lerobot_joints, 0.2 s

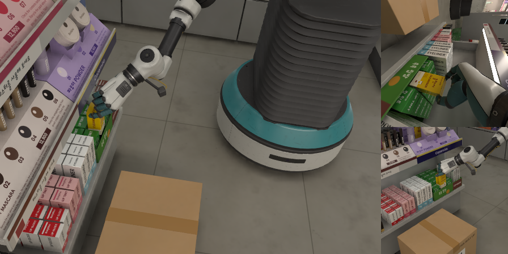R joints 9 45 68 -35 -25 40, 436 -678 378, -4 -78 -63, 100 -4 -1, 29, tips 15 15 124, 15 75 125, 6 45 62, -10 42 56, -22 42 51. Torso joints 33. Camera 1239 -376 1146, -72 -1 -70, -11 99 10
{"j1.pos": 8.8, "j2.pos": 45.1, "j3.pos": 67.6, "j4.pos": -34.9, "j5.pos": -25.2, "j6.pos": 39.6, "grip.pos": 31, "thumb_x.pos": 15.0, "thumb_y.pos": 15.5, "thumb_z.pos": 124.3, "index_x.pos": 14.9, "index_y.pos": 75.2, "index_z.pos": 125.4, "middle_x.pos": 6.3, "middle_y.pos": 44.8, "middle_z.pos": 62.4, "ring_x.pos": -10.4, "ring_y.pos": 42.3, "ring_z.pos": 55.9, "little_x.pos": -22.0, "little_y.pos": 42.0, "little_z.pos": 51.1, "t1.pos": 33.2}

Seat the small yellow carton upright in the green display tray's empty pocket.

{"j1.pos": 11.7, "j2.pos": 42.9, "j3.pos": 62.1, "j4.pos": -41.2, "j5.pos": -21.9, "j6.pos": 43.4, "grip.pos": 15, "thumb_x.pos": 16.0, "thumb_y.pos": 27.9, "thumb_z.pos": 123.3, "index_x.pos": 16.1, "index_y.pos": 62.6, "index_z.pos": 123.5, "middle_x.pos": 6.3, "middle_y.pos": 44.8, "middle_z.pos": 62.3, "ring_x.pos": -10.6, "ring_y.pos": 42.6, "ring_z.pos": 55.6, "little_x.pos": -21.4, "little_y.pos": 41.3, "little_z.pos": 51.3, "t1.pos": 33.2}
